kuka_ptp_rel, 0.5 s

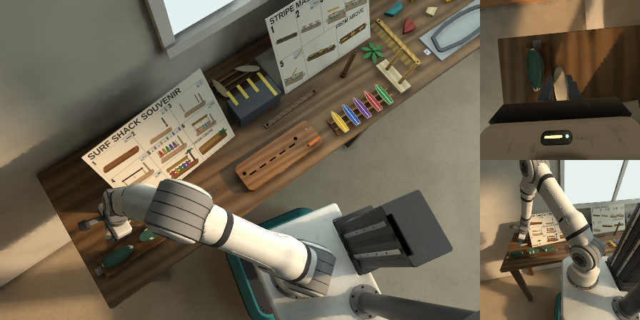R joints 41 39 110 -122 -26 -107, 537 -311 81, 44 10 -89, 23 -97 0, 26. Torso joints 541. Base. Camera 207 -57 1184, -11 -28 -96, -93 38 -1

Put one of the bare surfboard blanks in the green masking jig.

PTP_REL {A1 -5.12, A2 -0.21, A3 2.11, A4 5.43, A5 3.34, A6 -0.60}
GRIP(22.6)
